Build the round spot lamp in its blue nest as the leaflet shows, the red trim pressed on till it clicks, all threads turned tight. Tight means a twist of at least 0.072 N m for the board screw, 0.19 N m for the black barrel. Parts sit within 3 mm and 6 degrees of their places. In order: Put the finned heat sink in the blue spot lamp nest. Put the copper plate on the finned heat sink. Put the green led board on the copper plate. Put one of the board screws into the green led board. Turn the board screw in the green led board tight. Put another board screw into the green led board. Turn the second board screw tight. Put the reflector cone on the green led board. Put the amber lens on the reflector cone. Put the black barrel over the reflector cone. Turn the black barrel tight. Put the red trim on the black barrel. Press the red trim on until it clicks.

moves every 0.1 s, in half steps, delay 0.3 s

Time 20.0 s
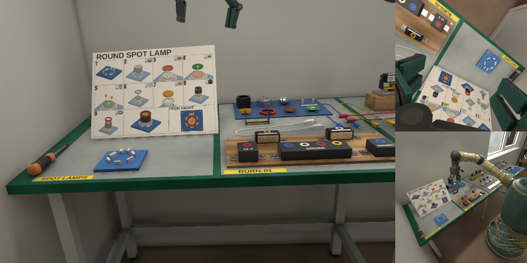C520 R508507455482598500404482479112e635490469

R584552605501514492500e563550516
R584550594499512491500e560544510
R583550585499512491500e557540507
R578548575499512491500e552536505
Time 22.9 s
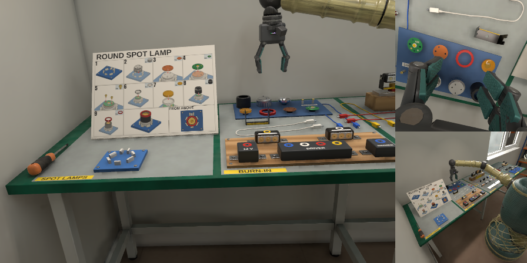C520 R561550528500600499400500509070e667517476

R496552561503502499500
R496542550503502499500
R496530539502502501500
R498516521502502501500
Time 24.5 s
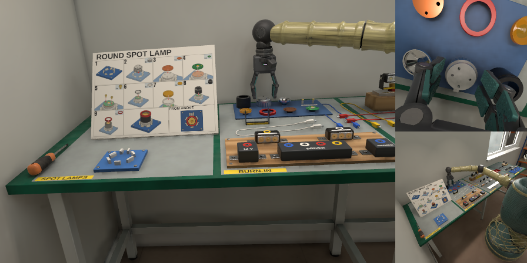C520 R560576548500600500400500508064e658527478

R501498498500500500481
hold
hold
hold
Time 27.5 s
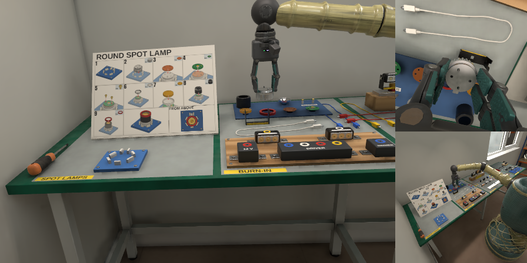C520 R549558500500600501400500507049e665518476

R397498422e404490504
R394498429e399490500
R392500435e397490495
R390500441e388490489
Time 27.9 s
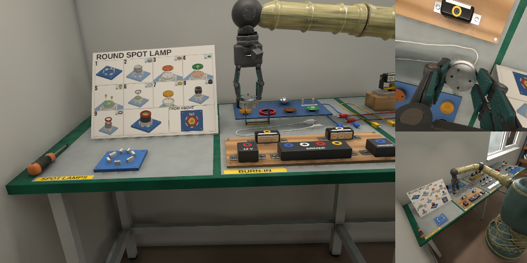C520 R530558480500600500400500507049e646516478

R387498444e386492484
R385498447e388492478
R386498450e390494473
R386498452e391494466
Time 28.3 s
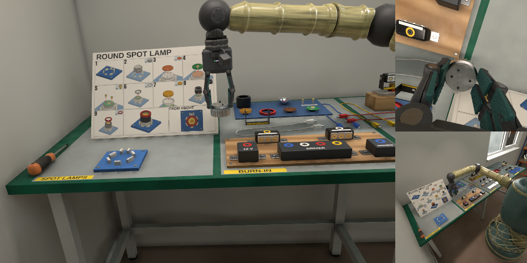C520 R506558466501600500400501507049e622514475

R386500452e387498461
R384500451
R386500452
R389502453
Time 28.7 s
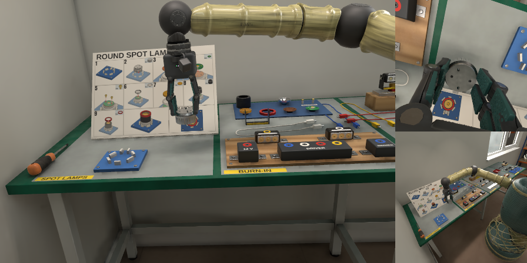C520 R480558455501600500400501507049e596513468

R396508458
R410518465
R427526472
R451534481
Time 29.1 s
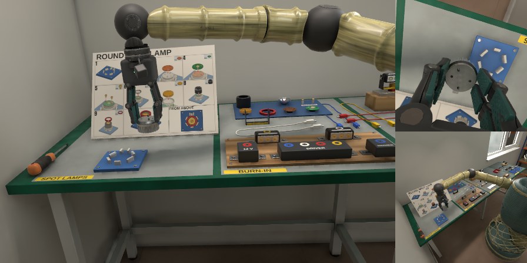C520 R456558444501600500400501507049e572513455

R472536489
R488524498
hold
hold
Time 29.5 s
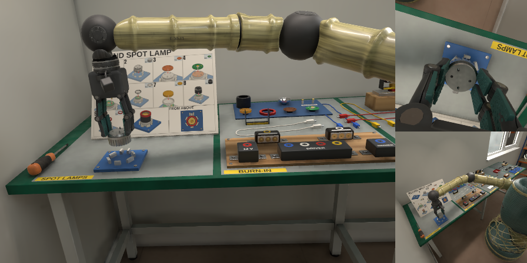C520 R441566438500600500400500507049e561516448

hold
hold
R502498501
R503498503
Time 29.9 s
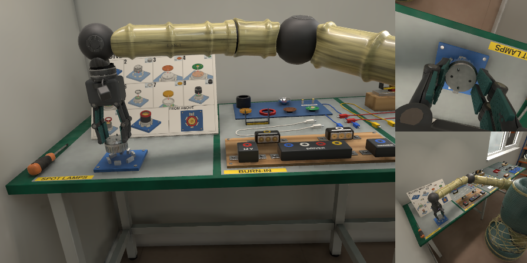C520 R441567438500600500400500507049e561517448

R502500507
R501504509
R503510510
R502512511
R502512511
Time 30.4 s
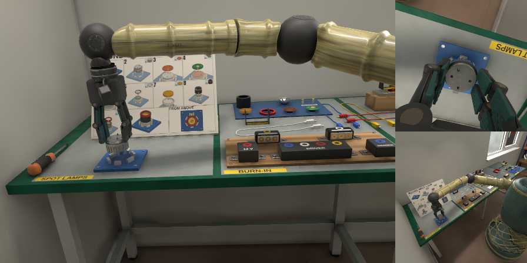C520 R441568440500600500400500507049e561517448

R502514507
R501516503502498501500
R500516500
R500514500500500500500
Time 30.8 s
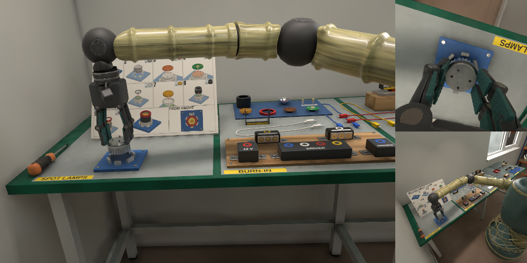C520 R442571442500600500400500507049e562519449

R500514500
R500512500
R500510500
hold
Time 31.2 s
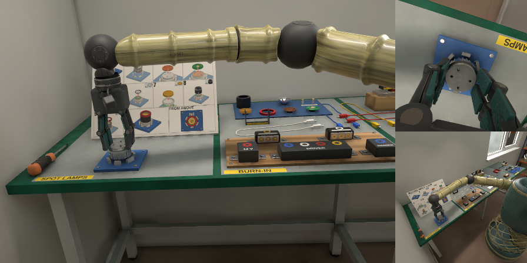C520 R441575442500600500400500507049e562521449

R500502500500500500513
hold
hold
hold
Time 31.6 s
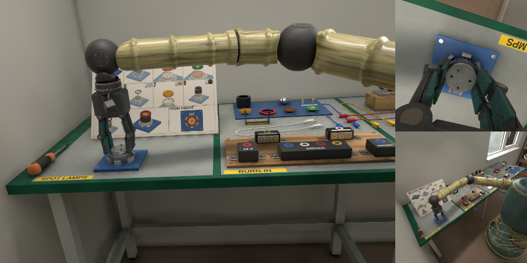C520 R441576442500600500400500507049e562522450

hold
hold
R500482500
R504464500
R516454504
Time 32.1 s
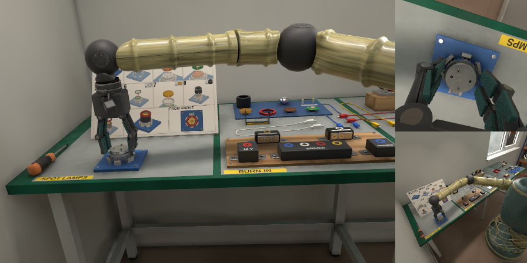C520 R441576442500600500400500507062e562522450

R534456511
R559464520e556488539
R581476525e577492551
R599488532e595494558
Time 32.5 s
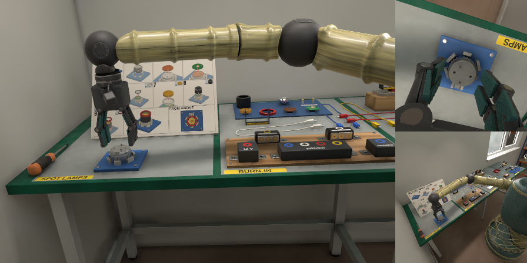C520 R444569443500600501400500507062e566517451

R613494535498500499500
R619498537
R620500540
R620502540
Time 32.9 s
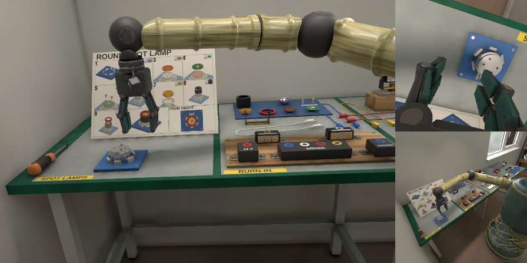C520 R466564450499600501400499507062e586515464

R622500540e619506537
R621500542e619508531
R618500543e617508524
R617500547e618510517
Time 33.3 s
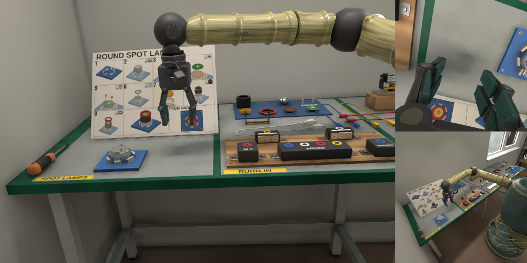C520 R489564458499600501400499507062e612516474

R615500553e613510512
R613500557e609510506
R610500560e607510501
R606500564e600512496
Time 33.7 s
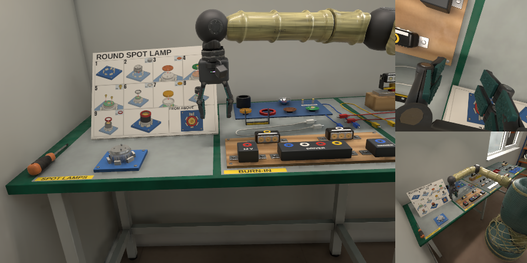C520 R515564468499600500400499507062e638518478

R603500572
R599502577
R595500582
R589500586e572516487
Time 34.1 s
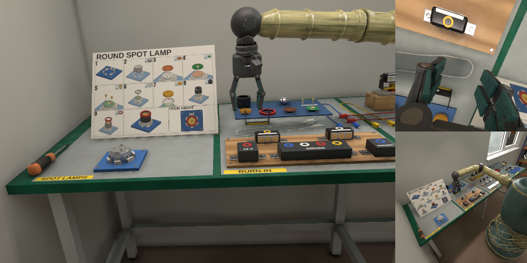C520 R539564482499600500400499507062e662520477

R584500588
R580506587
R574510580
R565522570
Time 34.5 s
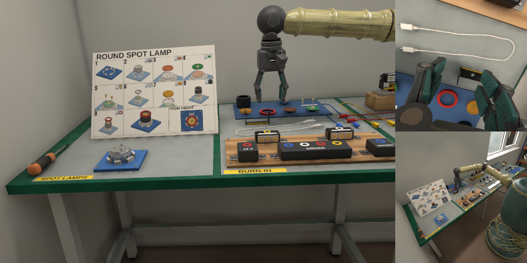C520 R559564501499600500400499507062e678523474

R551532556
R531540536e519524496
R516540519
R506526507
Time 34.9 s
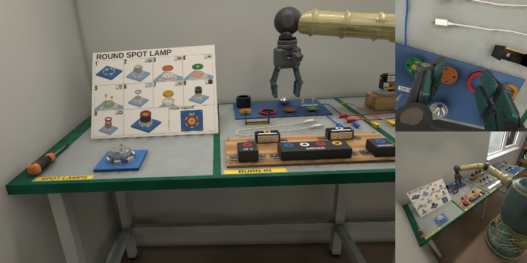C520 R575568518500600499400500507062e686525472

hold
hold
hold
R498500499
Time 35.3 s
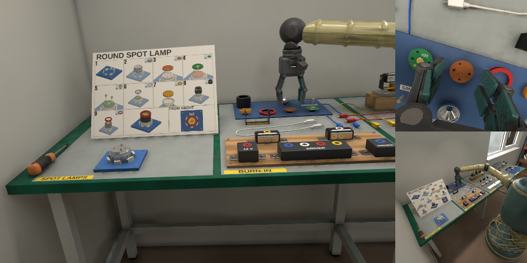C520 R579575522500600500400500507062e688528471

R496500499
R496506499
R498516499
R498522499500502500500
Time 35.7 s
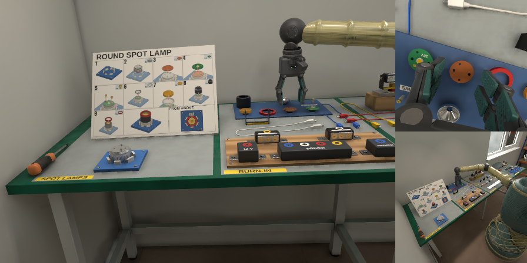C520 R578575522500600500400500507062e688528472

R498520499
R498516499
R501512498
R501508498
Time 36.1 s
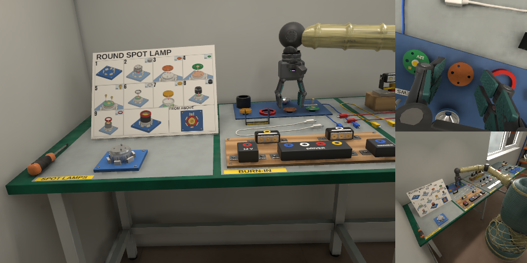C520 R578579522500600500400500508062e688530472

hold
R500500500
R500500500500500500480
hold
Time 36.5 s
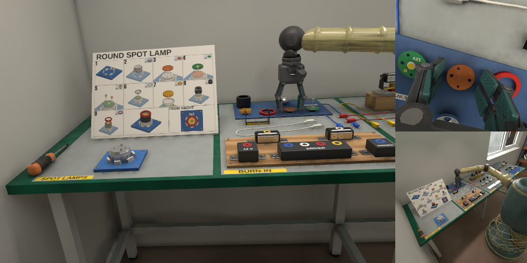C520 R578581522500600500400500508062e688530472

hold
hold
hold
R501498498500500500495
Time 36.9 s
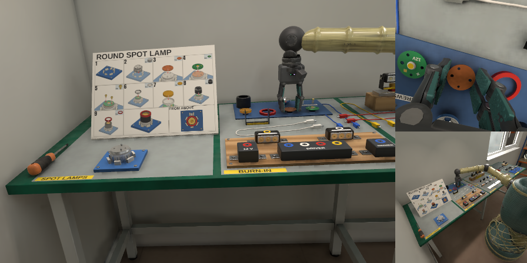C520 R578581522500600500400500508045e688530472

hold
hold
R498498499
hold
hold
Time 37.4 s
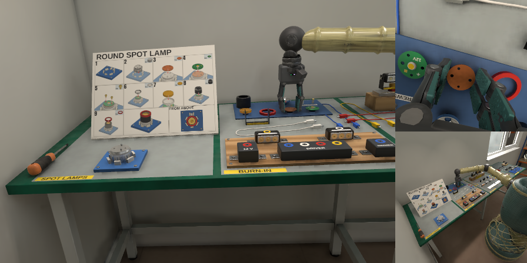C520 R578581522500600500400500508045e688530472

R498498499
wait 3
R498488499
R498474499
R494454493
R488442482
R471442463
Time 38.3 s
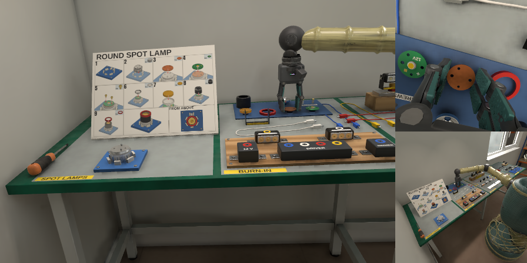C520 R578580522500600500400500508045e688529472

R456448442e476482506
R438464421e469490509
R428480408
R419492404
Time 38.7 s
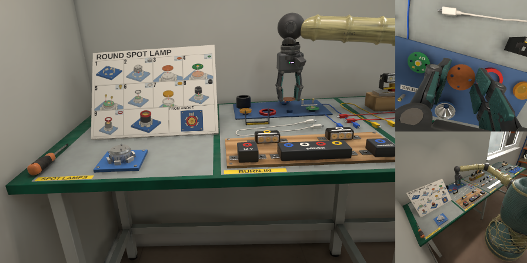C520 R574568516500600500400500508045e685524472

R414498407
R406500415e423490515
R397500422e413494516
R392500430e401490513
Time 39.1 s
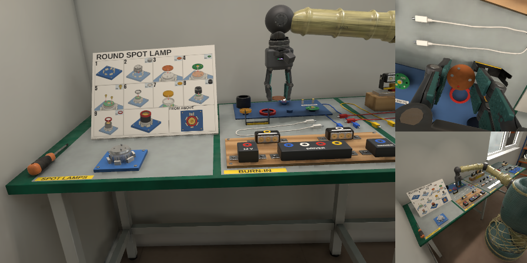C520 R557564496500600501400500508045e674521475

R388500435e396488509
R387500442e391490505
R384500445e389492500
R383498448e384492494
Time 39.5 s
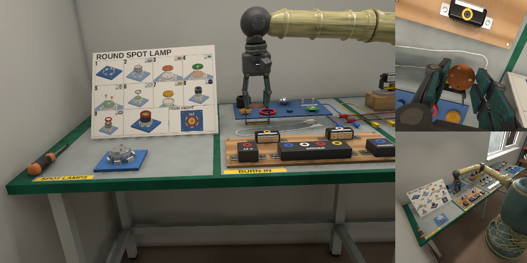C520 R535564480500600500400500508045e652519478

R382498450e385492488
R381498452e381494482
R381500454
R380500456
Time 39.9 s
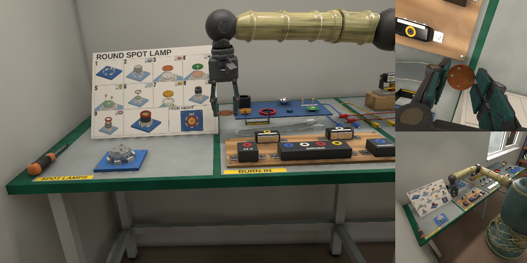C520 R509564468501600500400501508045e626517477

R381500458
R381500458
R381500458
R385502460e386508445
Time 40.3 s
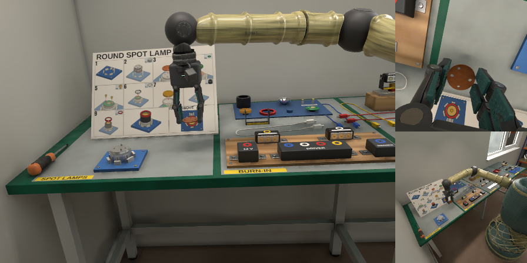C520 R483564457501600499400501508045e599515470

R391506465
R405514470
R422522474
R445530481
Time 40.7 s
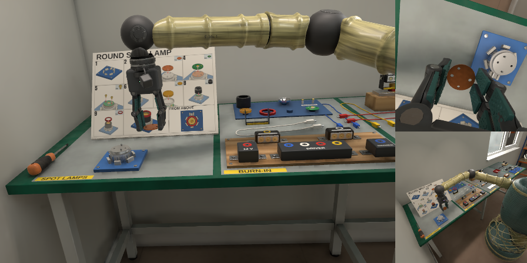C520 R457565448501600499400501508045e574516457

R466536489
R485524499
hold
hold
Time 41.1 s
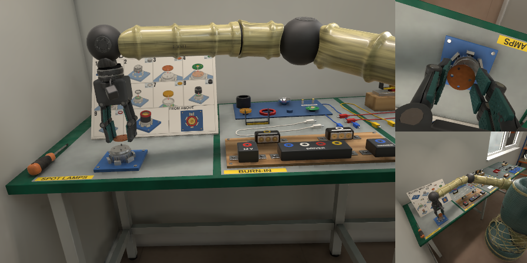C520 R442570442500600499400500508045e562520449

hold
hold
R502500501
hold
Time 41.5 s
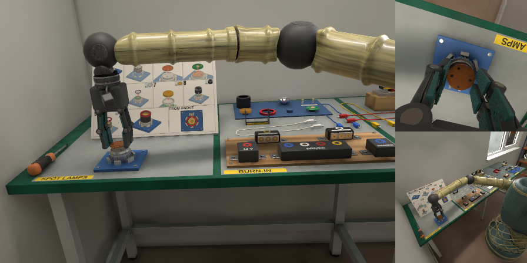C520 R441572442500600500400500508045e562520449

R504502501500498500500
R504504501
R502506501
R500506500
R500508500
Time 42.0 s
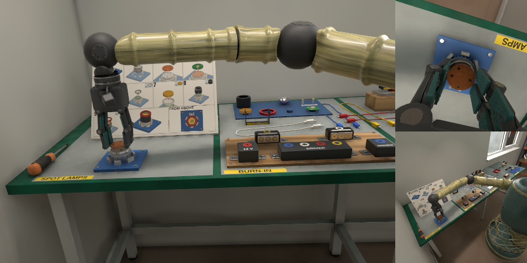C520 R441573442500600500400500507045e562521450

R500506500
R500504500
R500502500
hold
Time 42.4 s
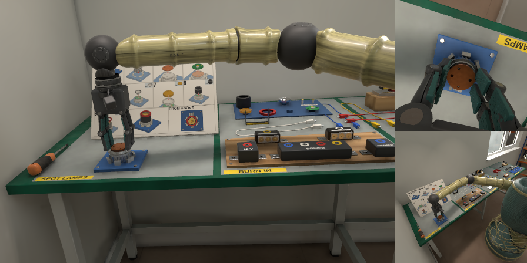C520 R442574442500600500400500507045e562522450

hold
R500502500500500500512
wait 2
R500498500
R500496500
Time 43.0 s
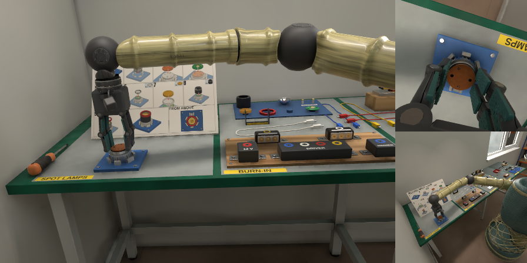C520 R442575442500600500400500507053e562522450

R500494500
R501494498
hold
R500498500
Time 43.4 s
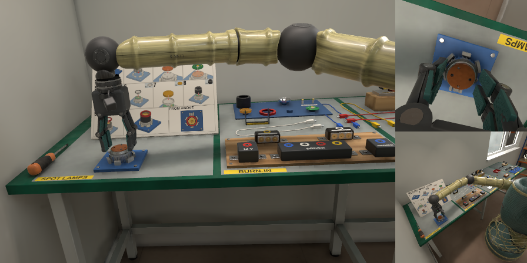C520 R442575443500600500400500507057e562521450

hold
hold
hold
hold
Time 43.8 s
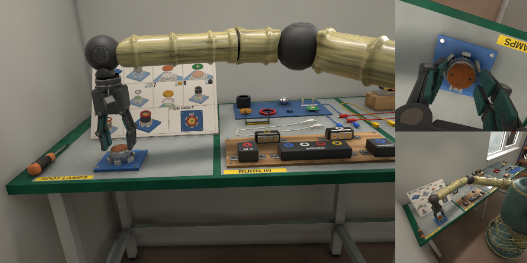C520 R442574443500600500400500507057e562521450

R503502499
hold
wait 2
R500490500
R503480499
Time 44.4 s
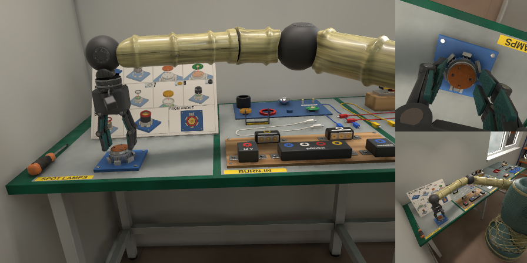C520 R442574442500600500400500507057e563521450

R516466502
R536460507501502498503
R562466511
R583476513500500500500
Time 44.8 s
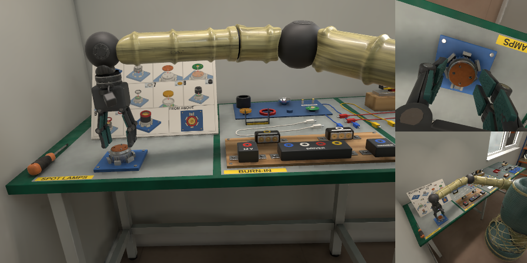C520 R443570442500600500400500507057e564519451

R604486519
R618494522e609502561
R622498528
R620500533
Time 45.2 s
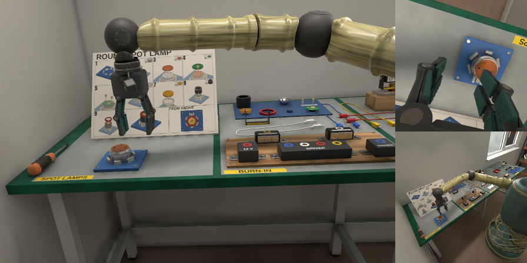C520 R461564446500600501400500507060e581515461

R620500540
R619500546
R617500552e615510529
R614500555e615512523
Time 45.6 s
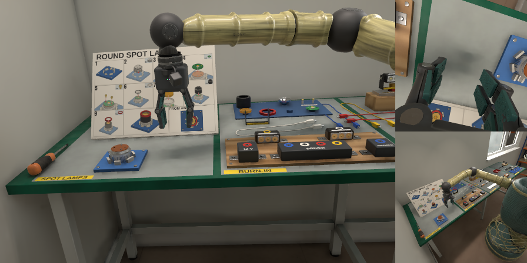C520 R487564453499600501400499507060e607515472

R613500558e611512517
R609500561
R610500564
R609500563
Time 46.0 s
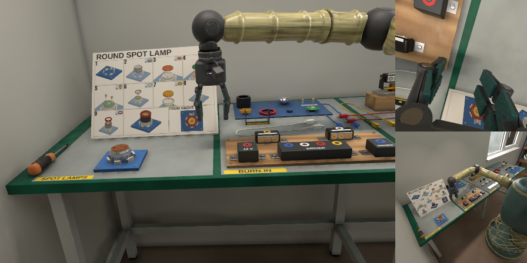C520 R512564465499600501400499507060e632517477

R606500564e600512496
R605500566e602518492
R606500569e597516488
R604498568e592512484
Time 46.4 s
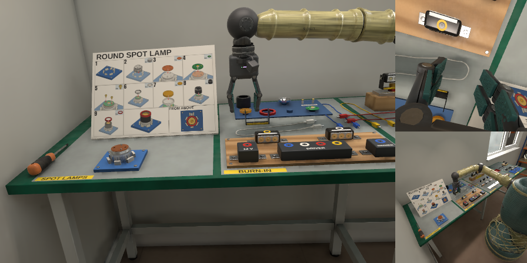C520 R536564480500600500400500507060e657519477

R603500567e589512481
R604500568e583512479
R603498567e578510476
R603498567e574510475
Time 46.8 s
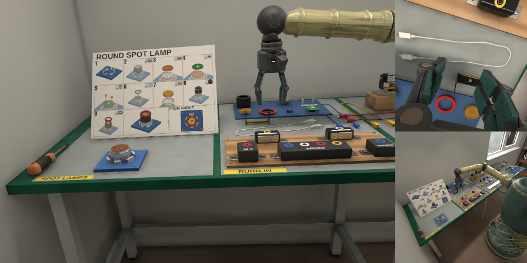C520 R560564495500600500400500507060e678523474

R600504564e568512475
R594510562e561516476
R581520552
R565528542
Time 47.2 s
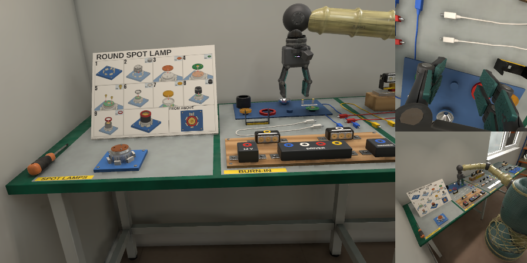C520 R582565510500600500400500507060e695525468

R543536527
R522538515
R507524505
hold
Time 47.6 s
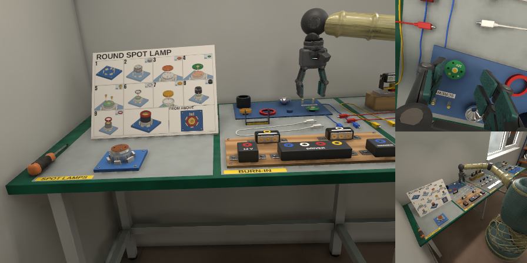C520 R597571520500600500400500507060e704529465

R499498497
hold
hold
R498500499
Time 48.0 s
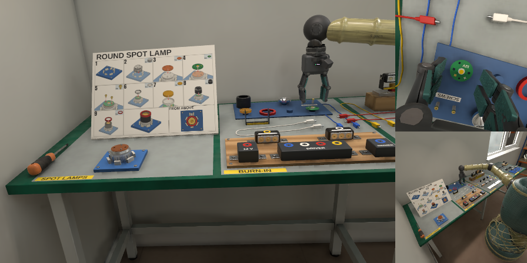C520 R598574521500600500400500507060e704529464

hold
R496500500
hold
R498498499
R501498498
hold
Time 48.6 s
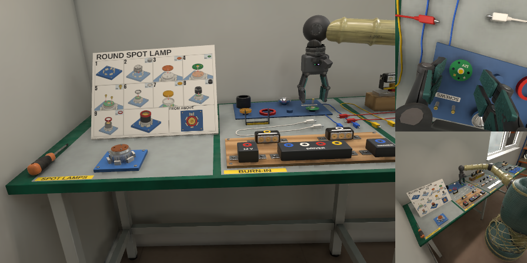C520 R598574521501600500400500507060e704529465

R501506498
R501518498499500502500
R503526497
R503524497
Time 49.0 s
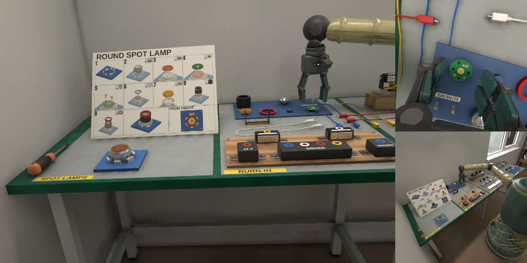C520 R598575521500600500400500507060e704530464

R501516498
R498512499
R498508499
R500504500
